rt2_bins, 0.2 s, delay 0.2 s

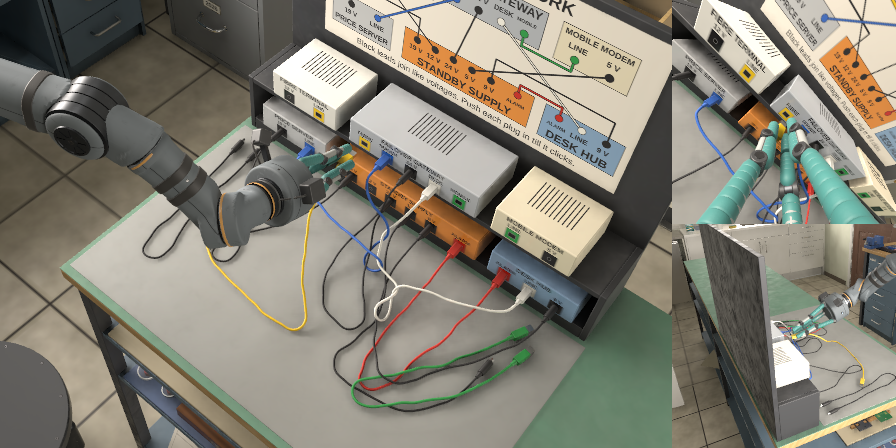R 634 -535 166, 94 0 -34, 34 0 94, 16. Base. Camera -145 -1108 1257, 49 36 -80, 63 -77 4

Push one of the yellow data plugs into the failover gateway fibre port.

0 129 128 128 128 128 128 255 128 128 128
